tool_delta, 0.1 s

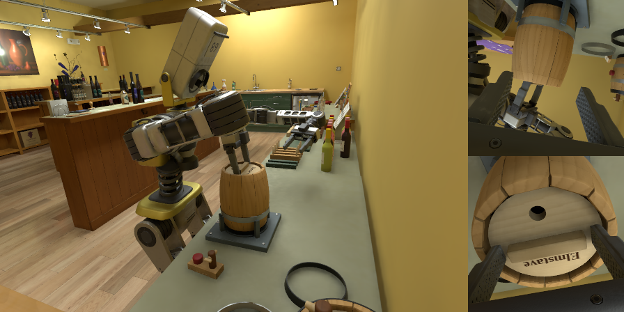R 12 308 838, 19 98 -8, 38 0 93, 93. L 230 313 1036, -66 44 -62, 68 0 -73, 70. Base. Camera 554, -2 31 95, 100 5 0

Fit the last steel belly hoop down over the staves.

R499500496500500500500 L500500500
